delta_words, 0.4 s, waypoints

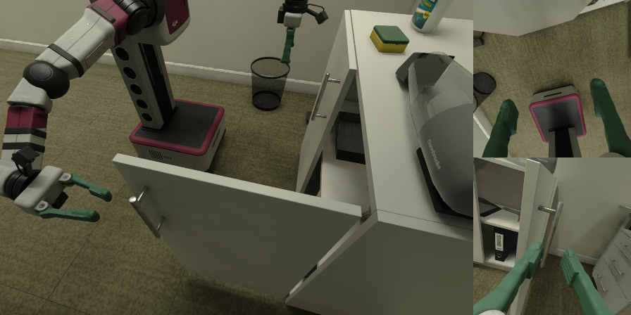R -269 402 211, 97 15 -21, -21 0 -98, 27. L 166 370 751, 0 100 0, -25 0 -97, 100. Camera 1102, 0 78 63, 100 0 0

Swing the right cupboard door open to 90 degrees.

R left 37 up 2 away 9 tipaway 0 open 40 L right 1
